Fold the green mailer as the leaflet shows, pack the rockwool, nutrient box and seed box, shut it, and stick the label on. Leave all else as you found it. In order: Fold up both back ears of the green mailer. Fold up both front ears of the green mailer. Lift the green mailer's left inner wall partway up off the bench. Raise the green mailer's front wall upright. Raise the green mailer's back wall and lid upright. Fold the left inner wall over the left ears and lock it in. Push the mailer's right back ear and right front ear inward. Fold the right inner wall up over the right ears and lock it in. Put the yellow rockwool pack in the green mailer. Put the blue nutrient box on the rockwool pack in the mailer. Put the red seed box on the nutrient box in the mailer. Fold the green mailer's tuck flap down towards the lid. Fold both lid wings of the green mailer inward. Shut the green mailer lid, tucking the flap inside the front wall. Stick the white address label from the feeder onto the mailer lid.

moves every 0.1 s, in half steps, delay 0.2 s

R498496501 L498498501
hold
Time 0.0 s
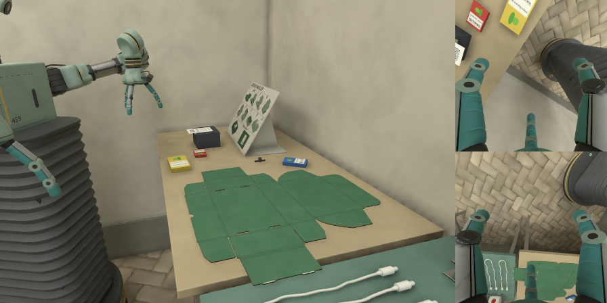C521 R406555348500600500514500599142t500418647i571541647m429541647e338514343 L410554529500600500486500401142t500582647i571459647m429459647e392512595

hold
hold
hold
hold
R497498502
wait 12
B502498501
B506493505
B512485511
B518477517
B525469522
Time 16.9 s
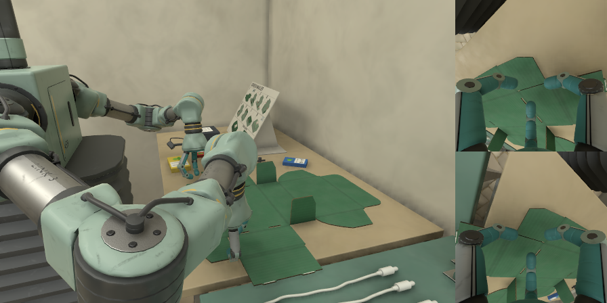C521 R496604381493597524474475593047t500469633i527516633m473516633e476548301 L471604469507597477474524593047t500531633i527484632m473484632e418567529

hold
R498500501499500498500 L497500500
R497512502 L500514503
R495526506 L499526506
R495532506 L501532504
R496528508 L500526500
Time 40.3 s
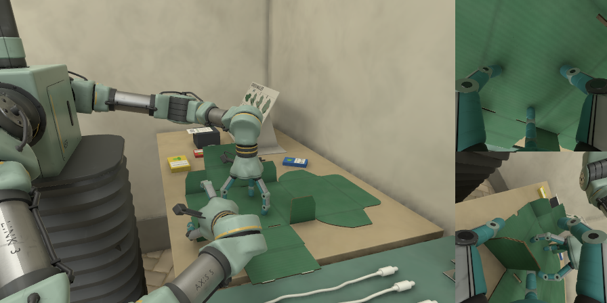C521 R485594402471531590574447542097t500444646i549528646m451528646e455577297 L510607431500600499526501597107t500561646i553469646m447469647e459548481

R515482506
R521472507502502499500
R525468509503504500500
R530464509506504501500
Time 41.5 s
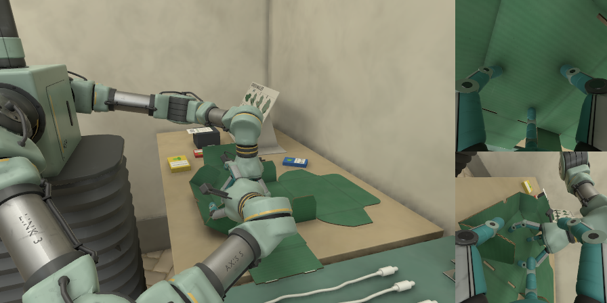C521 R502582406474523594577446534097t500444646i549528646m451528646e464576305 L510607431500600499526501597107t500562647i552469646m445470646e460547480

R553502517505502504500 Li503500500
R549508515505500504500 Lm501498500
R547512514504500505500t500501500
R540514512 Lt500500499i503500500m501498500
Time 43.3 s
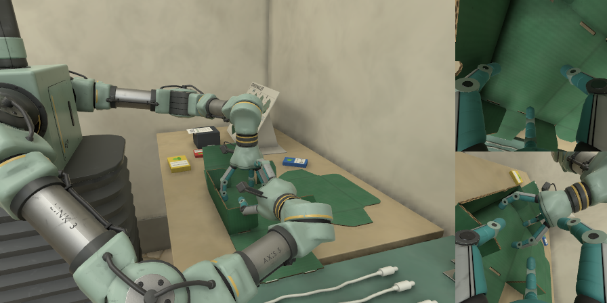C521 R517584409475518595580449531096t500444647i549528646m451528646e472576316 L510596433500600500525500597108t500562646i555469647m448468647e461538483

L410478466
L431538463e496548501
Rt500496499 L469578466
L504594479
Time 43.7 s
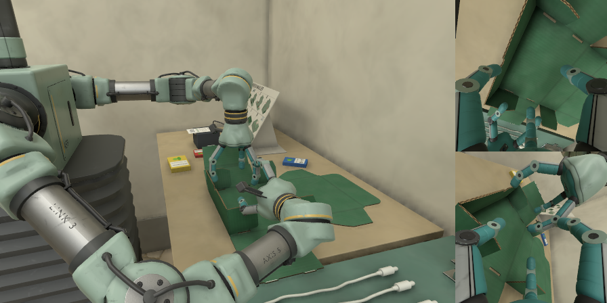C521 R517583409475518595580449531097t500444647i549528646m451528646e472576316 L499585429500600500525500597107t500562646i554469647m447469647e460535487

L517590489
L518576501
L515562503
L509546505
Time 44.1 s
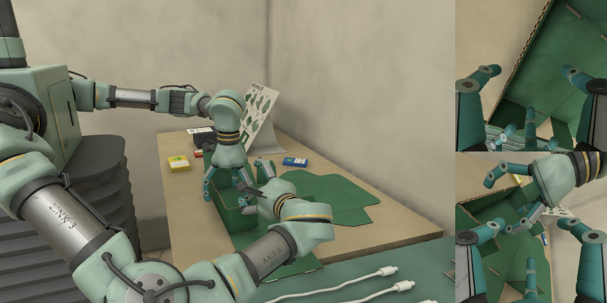C521 R517583409475518595580449531097t500444646i549528646m451528646e472576316 L499600425500600500524500597107t500562646i554469647m447469647e459546483

L504532502
L501520502i499500499
L501516502i498501500m499500500
Lm499500500
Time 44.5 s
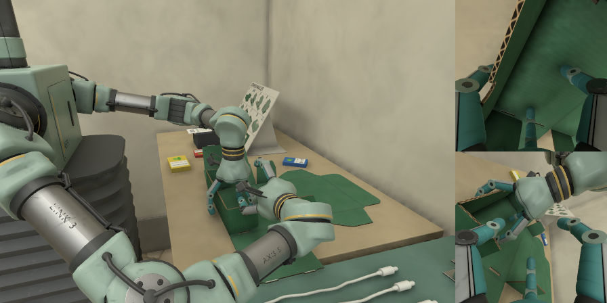C521 R517583409475518595580449531097t500444646i549528646m451528646e472576316 L501607425500600500525500597108t500562646i555468647m447469647e459549482

Li497502500
Lm498499500
hold
Lm497499500
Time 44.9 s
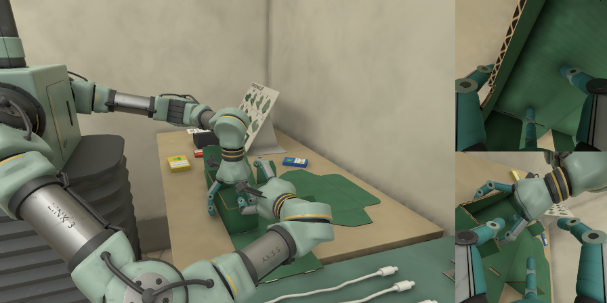C521 R517583409475518595580448531097t500444646i549528646m451528646e472576316 L501608425501600499525501597106t500562646i554469646m448469646e459550482

R500502503t500497500 Li498501501
R513484507497504502500
R531468514494510505500 Lt500500501m496499501
R560464525490514510500
R584476533489516511500t500502500 Li498501501
R606488542485518514500 Li498501501m495499500
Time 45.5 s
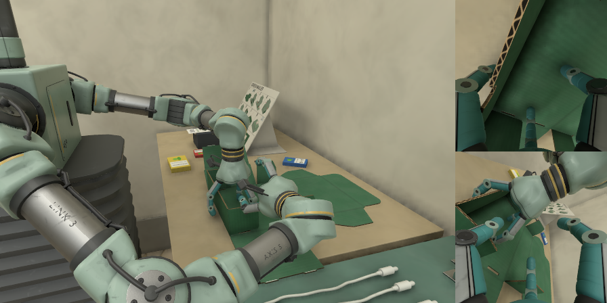C521 R520581411477519595582451529099t500441646i549528646m451528646e475573318 L501608425501600499525501597106t500562647i554469646m448470646e459550482

R615496547484520515500
R607514543485518514500
R587534537489516511500t500501500 Lm495498500
R553554522492510506500
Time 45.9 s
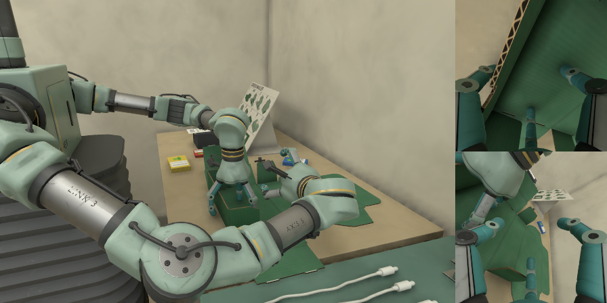C521 R538579417485525596588460524097t500443646i549528646m451528646e485565332 L501607425501600499525500597106t500562647i553469647m448470647e459550482

R524562512
R504560502 Lm495498500
R497550500
R497532500 Lt500499500
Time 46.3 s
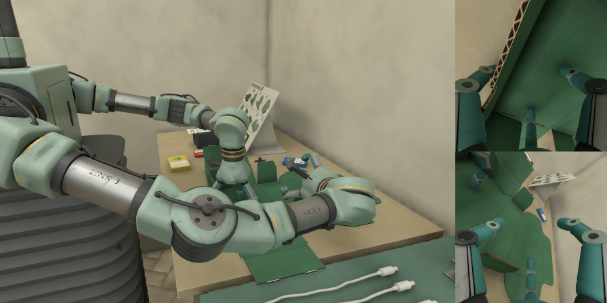C521 R547588421489529595591465521097t500444646i549528646m451528646e487564343 L501608425501600500525500597107t500562647i553469647m447470647e459550482

hold
hold
hold
hold
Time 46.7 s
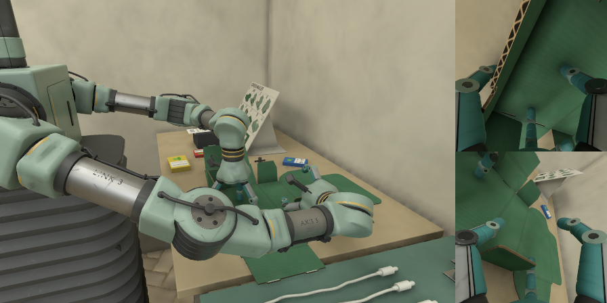C521 R548594421489529595591465521097t500444646i549528646m451528646e487565344 L501608425501600500525500597107t500562647i553469647m446470646e459550482

R492496499 Lt500499499i499501500
R488496497 Lm497497500
R485498497
R484496495 Li500500501
R482490496 Lt500500501
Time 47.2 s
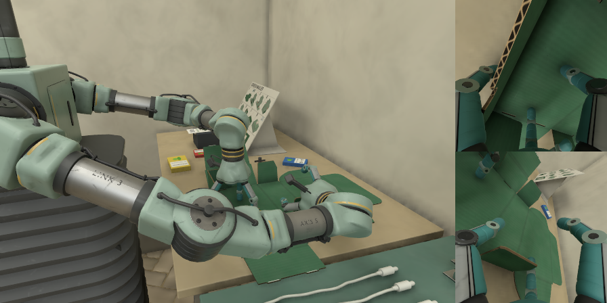C521 R547594420489529595591464521097t500444646i549528646m451528646e486566342 L501608425501600499525500597107t500561646i553469647m445469646e459550482

R479482496 Lm498498501
R475474494501500502500 Li499501500m499498501
R471470492503498500500
R468470492506496501500
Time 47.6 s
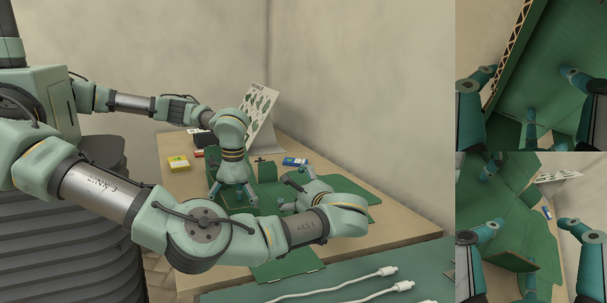C521 R544592419489529595591464521097t500444646i549528646m451528646e485568337 L501608425501600500524500597108t500561647i554468647m445469646e459550482

R467468490506494501500m502497500 Li499501500
R463468488507492502500 Lm499498500
R456470486507492502500m504494501e489510473 Li499502500m500498500
R452474487506494501500m504493501e481518469
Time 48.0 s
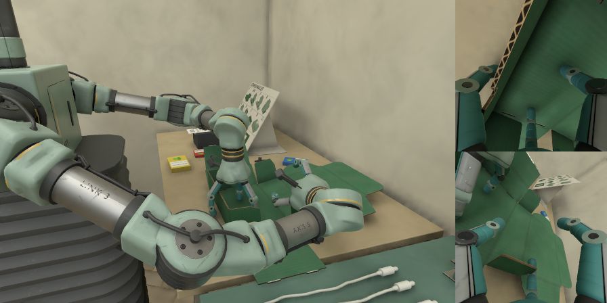C521 R540587418487526596591464522100t500444646i549528646m449532646e483569331 L501608425502600499524500597108t500561647i553469647m445469647e459550482

R449478486506496498500m505491501
R447482488506496498500m505490501
R448486485506496498500m505489501 Li499500500
R445492485507494499500m504489501 Lt500501500
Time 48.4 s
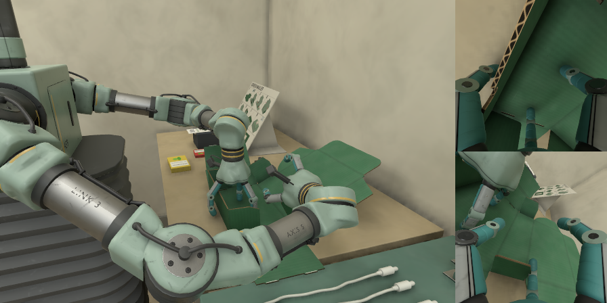C521 R533583415484523596589461524099t500444646i549528646m451533646e479572325 L501608425502600500524500597107t500561647i553470647m446468646e459550482

R445496482510492500500m503489501 Lm500500501
R442504481509492498500m501489500
R440508481506492498500m499490500
R444512483503492498500m498491500 Lt500501500
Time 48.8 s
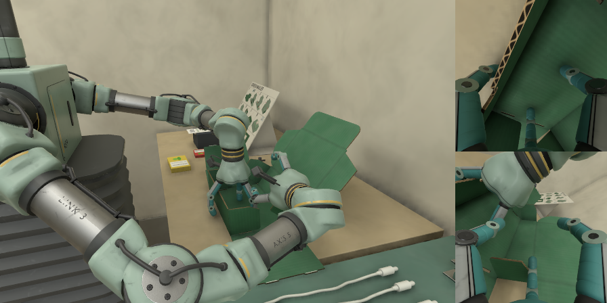C521 R524581413481519596587458525095t500444646i549528646m455529647e474575319 L501608425502600500525500597107t500561647i553470646m446468646e459550482

R451514485500494497500m496493500 Li500499500
R463516491502496493500m495495500
R475518497503498488500 Lt500501500
R484518502503498488500m494498499
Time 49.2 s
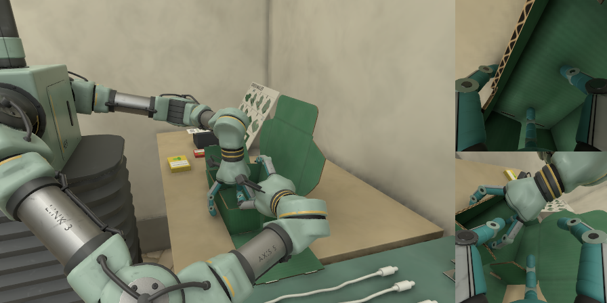C521 R515582410478518596585455528093t500444646i549528646m456524647e470577313 L501608425502600499525500597108t500561647i554469646m446469647e459550482

R492514506503500490500 Lm500500501
R496512505m493499499 Li499500501
Rm494500499
Rt500498500m494500500 Lm501501500
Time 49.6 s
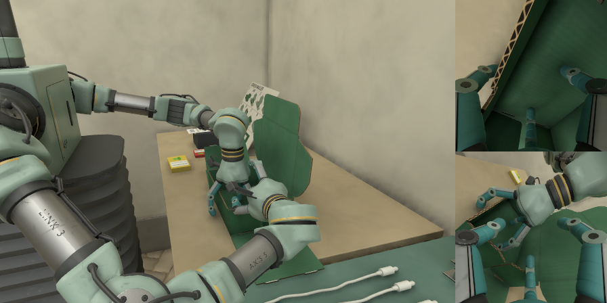C521 R513583409479518596581448527093t500446646i549528646m453524647e468578312 L501608425502600499525500597108t500561646i554469646m446469647e459550482

Rt500497500m494501500 Li498501500
hold
Rt500496500
Rm494499499 Lt500501501i499501500
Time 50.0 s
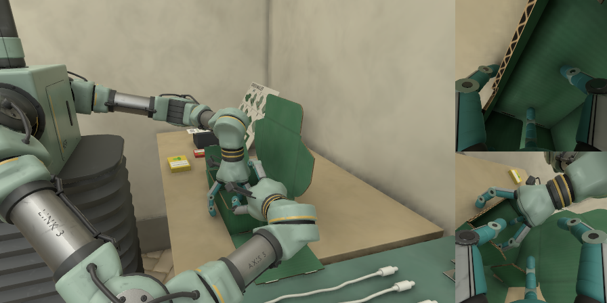C521 R513583409479518596581448527094t500446646i549528646m452527647e468578312 L501608425502600500525500597108t500562646i553469647m446469646e459550482

Rt500496500 L495496506t500492500i501500500m508505500
Rt500496500 L490468510t500488500m511507500
Rt500496500 L487434515
Rt500496500 L485400519t500493500m511506500
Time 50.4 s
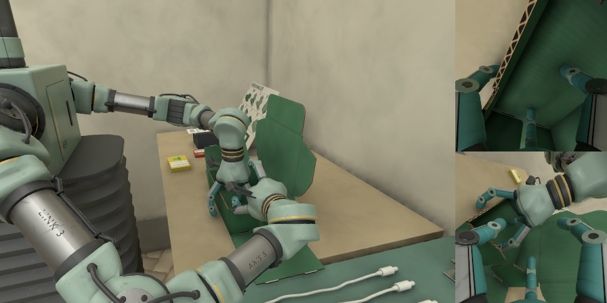C521 R513583410479518596581448527095t500445647i549528646m452528647e468578312 L501607426501600500525500597103t500558647i553469647m448470646e459549483

Rt500496500m493498500 L485380529497498500500m510505497
Rm492498500 L484368545493494501500t500497500m505502500
L486368564484488499500t500497500m504502498
L488374585476480501500t500496500
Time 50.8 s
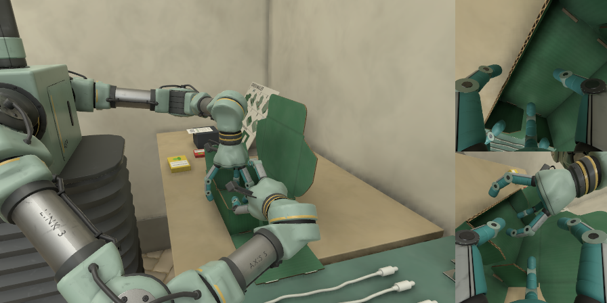C521 R513583410479518596581448527096t500444647i549528646m452529647e468578312 L499592429501600499524500597087t500549647i553469647m462478645e459538489

L489396607468476502500t500495499e446482610
L494422629464472500500t500495497e434508614
Rm494496499 L493456645464472500500t500492499i488507500m510506497
Rt500497499 L492482653464472500500t500499498i497502500m499500500
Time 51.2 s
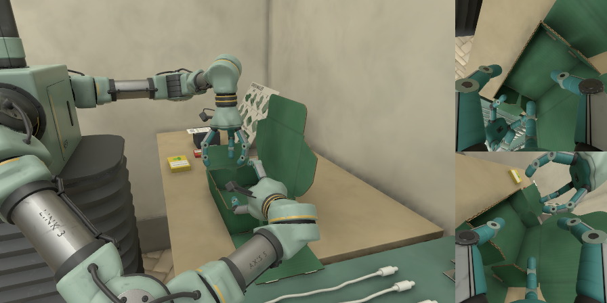C521 R513583410479518596581448527097t500444647i549528646m451529647e468578312 L497572443501599485513514598081t500544646i553469647m465479644e451532506

L487504657464474500500i492505500m498499500
L482516656464474500500i490506498
L479520656464472500500
L477524652466472501500t500497499i497502500m503502499
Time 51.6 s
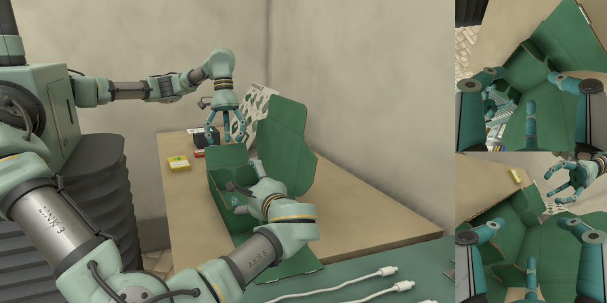C521 R513583410479518596581448527096t500444646i549528646m452529647e468577312 L496569468505594465498535594073t500541644i546474647m466480643e435539525

Rm493496499 L480532640467474500500t500499500i496502498m499500500
L484544619472478499500t500501500m499500500
Rt500497500 L488560583479484499500
L494570545t500501500
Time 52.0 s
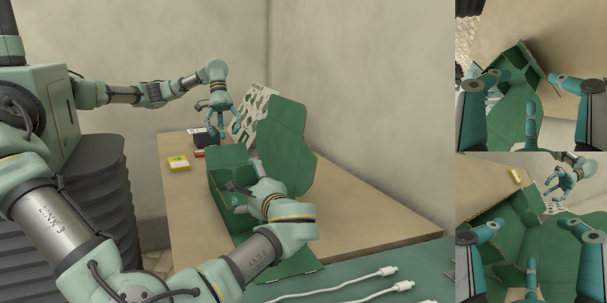C521 R513583410479518596581448527097t500444646i549528646m451528647e468577312 L493573493512585448484553583066t500540643i538478645m466480643e419546536

L497570512
L502560496
Rt500498500 L501544492
hold
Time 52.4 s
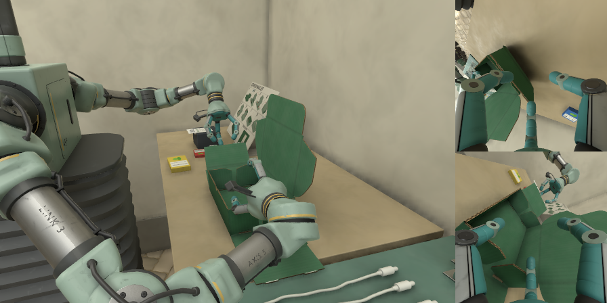C521 R513583410479518596581448528097t500443646i549528646m451528647e468577312 L492584501515581443480559578066t500542643i536480644m464480643e414552536

Rm494497499
hold
hold
hold
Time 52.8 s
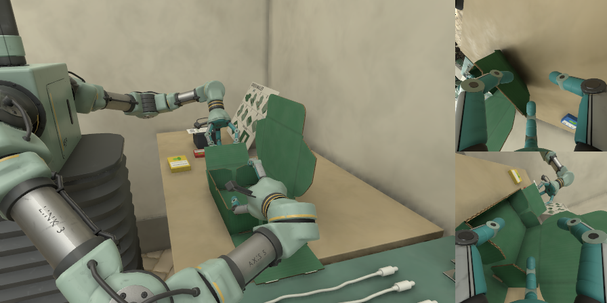C521 R513583410479518596581448528096t500444646i549528646m452527646e468577312 L492589500515581443480559578066t500542643i536480644m464480643e414554536

hold
Rm493498500 L502498496
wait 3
L499498498
hold
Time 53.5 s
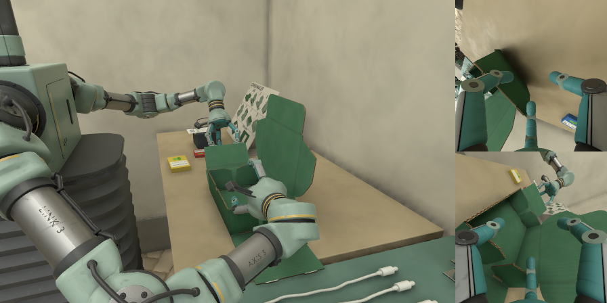C521 R513583410479518596581448527097t500444647i549528646m451528647e468577312 L493589500515581443480559578066t500542643i536480644m464480643e415554536

L499500496
L502504483500498500500
L503510468
L505506461497498500500
Rt500498500 L506498462494500499500
L514482446490500497500
